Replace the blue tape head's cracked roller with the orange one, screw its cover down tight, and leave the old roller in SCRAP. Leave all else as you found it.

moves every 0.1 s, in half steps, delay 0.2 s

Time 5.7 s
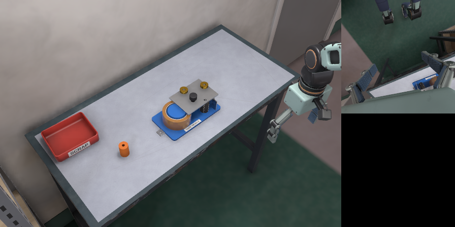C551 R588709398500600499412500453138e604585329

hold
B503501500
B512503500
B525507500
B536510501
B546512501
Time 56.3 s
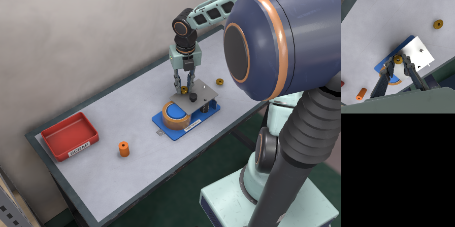C551 R511733463499600500597501525026e570611421

R500502497500508500500
R502502499500550500500
R500500500500596500500
R497498500501614502500e470482486
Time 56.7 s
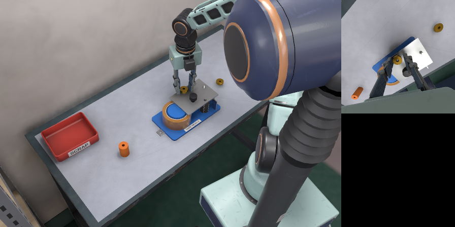C551 R511733464500600500596500529037e569611421

R500498500501616502500
R500500500501618502500
R499500498500618500500
R499500498500616500500
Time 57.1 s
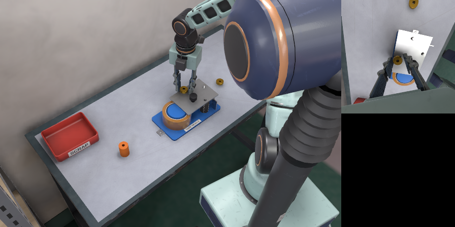C551 R511733464500600500588500452037e563607418

R500498500501618502500
R500498500501620502500
R500498500501618502500
R498500501500616500500
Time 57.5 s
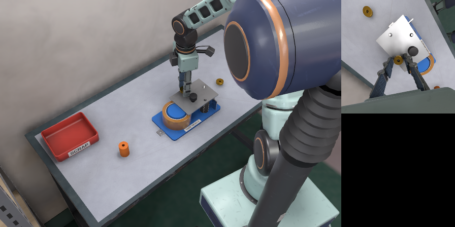C551 R511733463500600500517500402037e555604413

R500500500500618500500
R500500500501618502500
R499500498501618502500
R499500498498618501500
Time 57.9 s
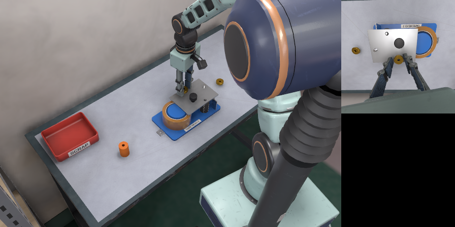C551 R511733464500600500434500425037e547602410

R498500501498616501500
R500500500500618500500
R499500498500616500500
R500500500501616502500
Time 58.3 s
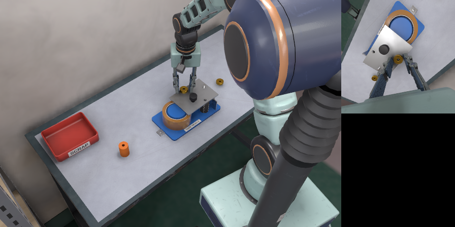C551 R511733464500600500400500506037e540602406

R500500500501618502500
R500500500498616501500
R499500498498616501500
R500500500500616500500
